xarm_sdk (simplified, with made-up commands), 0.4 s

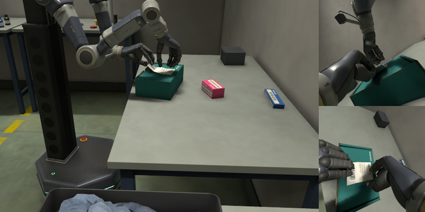R 537 -145 922, -9 -11 -99, 61 78 -14, 30, tips 15 24 124, 21 69 125, 4 70 126, -13 70 121, -28 72 109. L 467 -120 911, 82 -4 -57, -57 3 -82, 0, tips 15 -40 123, 20 -51 125, 4 -51 125, -12 -45 121, -27 -49 109. Base. Camera 793 -1307 1299, -21 88 -44, 97 24 1
right.set_servo_cartesian([537.3, -145.1, 921.6, -171.9, 0.1, 142.1])
right.set_gripper_position(268)
right.move_thumb(15.0, 24.4, 124.0)
right.move_index(20.7, 69.5, 125.0)
right.move_middle(4.1, 70.0, 125.7)
right.move_ring(-12.7, 69.7, 121.5)
right.move_little(-28.0, 72.3, 109.2)
left.set_servo_cartesian([467.2, -120.4, 910.7, -125.1, 0.1, -93.1])
left.set_gripper_position(0)
left.move_thumb(14.7, -39.5, 123.3)
left.move_index(20.2, -50.5, 125.1)
left.move_middle(3.7, -50.7, 125.1)
left.move_ring(-11.9, -45.4, 120.6)
left.move_little(-27.2, -48.6, 108.9)
base.move(0.0, 0.0, 0.0)

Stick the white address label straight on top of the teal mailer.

right.set_servo_cartesian([538.1, -140.8, 893.9, -172.2, 0.1, 142.1])
right.move_thumb(15.2, 24.1, 124.0)
right.move_index(21.2, 69.2, 125.0)
right.move_middle(4.2, 69.9, 125.8)
right.move_ring(-12.7, 70.5, 121.5)
right.move_little(-27.9, 72.5, 109.2)
left.set_servo_cartesian([466.0, -121.2, 909.1, -125.1, 0.1, -93.1])
left.move_thumb(14.8, -46.9, 121.0)
left.move_index(19.8, -42.1, 121.6)
left.move_middle(4.2, -46.7, 123.1)
left.move_ring(-11.9, -45.1, 120.8)
left.move_little(-27.3, -48.6, 108.9)
base.move(-0.1, 0.1, 0.0)
